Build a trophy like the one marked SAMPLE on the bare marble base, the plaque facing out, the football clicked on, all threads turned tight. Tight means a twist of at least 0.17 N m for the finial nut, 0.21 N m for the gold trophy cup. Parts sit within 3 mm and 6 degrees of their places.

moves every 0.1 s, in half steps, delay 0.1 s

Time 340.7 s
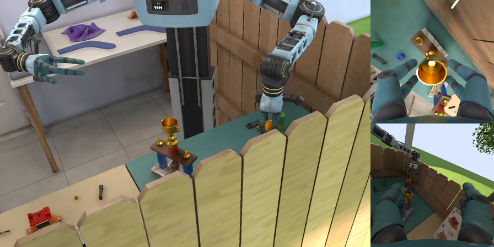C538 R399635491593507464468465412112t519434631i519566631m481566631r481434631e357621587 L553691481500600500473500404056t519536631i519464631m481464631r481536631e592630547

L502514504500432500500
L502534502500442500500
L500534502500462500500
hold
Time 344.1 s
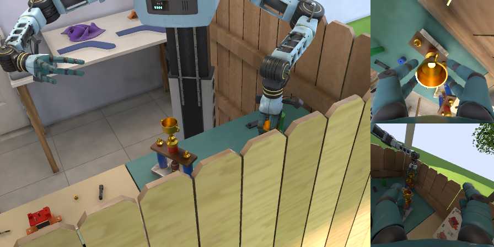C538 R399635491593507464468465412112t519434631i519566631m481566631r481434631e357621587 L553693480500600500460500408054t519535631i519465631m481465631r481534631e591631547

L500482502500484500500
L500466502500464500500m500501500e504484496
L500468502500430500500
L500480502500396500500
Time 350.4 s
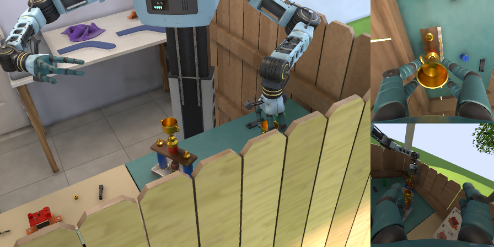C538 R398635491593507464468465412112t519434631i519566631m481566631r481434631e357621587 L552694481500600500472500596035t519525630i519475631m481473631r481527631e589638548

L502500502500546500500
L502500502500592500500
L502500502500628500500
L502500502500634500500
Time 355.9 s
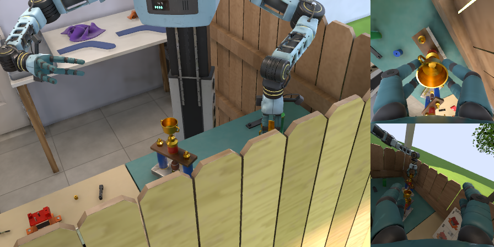C538 R399635491593507464468465412112t519434631i519566631m481566631r481434631e357621587 L553694480500600500485500401039t520527631i519472631m481471631r481530631e591630547

Lt499514500i500486500m500489500r500510500
L500502502t499508500i500490500m500493500r500506500
Li500497500m500498500
hold
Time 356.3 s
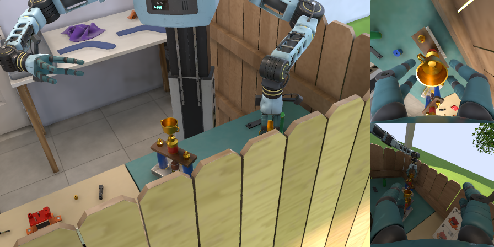C538 R398635491593507464468465412112t519434631i519566631m481566631r481434631e357621587 L552693480500600500485500401065t519541631i519459631m481460631r481540631e591630546

L502496502i500501500
L502470504498500500500
L502438506494500498500
L510412516478500492500
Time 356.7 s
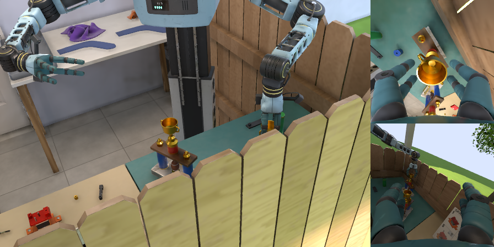C538 R399635491593507464468465412112t519434631i519566631m481566631r481434631e357621587 L553691480500600500485499401065t519541631i519459631m481460631r481540631e592630547

L523406530458500487500
L539422547444500483500
L549448565440500481500
L549470571448502483500e532350601
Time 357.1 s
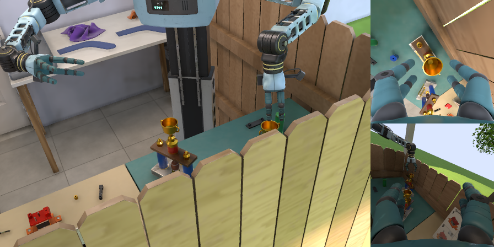C538 R399635491593507464468465412112t519434631i519566631m481566631r481434631e357621587 L557677484508597476484477404065t519540631i519459631m481460631r481540631e599617555

L543484567462502489500e512374586
L529494545478502494500e501420556
hold
L506502510
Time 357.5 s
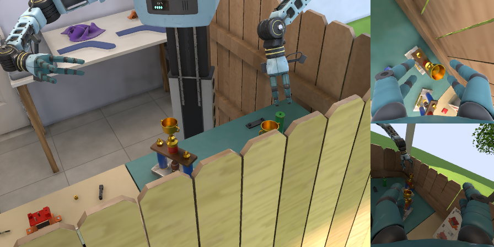C538 R398635491593507464468465412112t519434631i519566631m481566631r481434631e357621586 L564673493514588455481458411065t519540631i519459631m481460631r481540631e603596569

hold
hold
hold
hold
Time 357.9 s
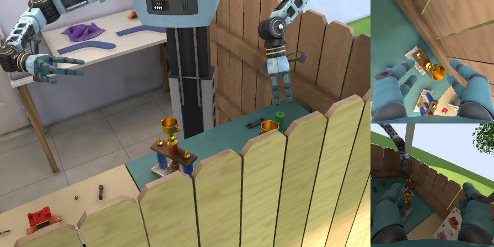C538 R399635491593507464468465412112t519434631i519566631m481566631r481434631e357621586 L564674494514588455481458411065t519540631i519459631m481460631r481540631e603594571

hold
L500502504
hold
hold
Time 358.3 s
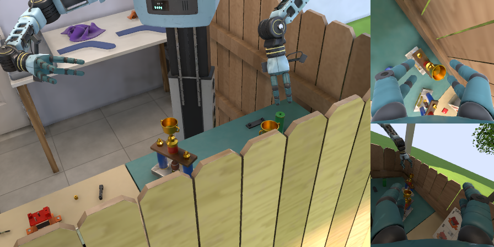C538 R399635491593507464468465412112t519434631i519566631m481566631r481434631e357621586 L564674494514588455481458411065t519540631i519459631m481460631r481540631e603594571

hold
hold
hold
hold
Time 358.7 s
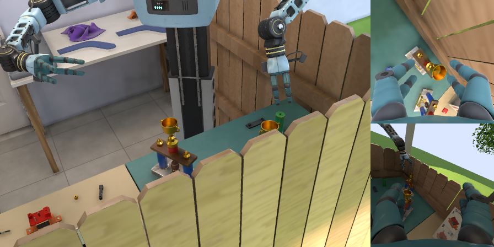C538 R399635491593507464468465412112t519434631i519566631m481566631r481434631e357621586 L564674494514588455481458411065t519540631i519459631m481460631r481540631e603594571

done
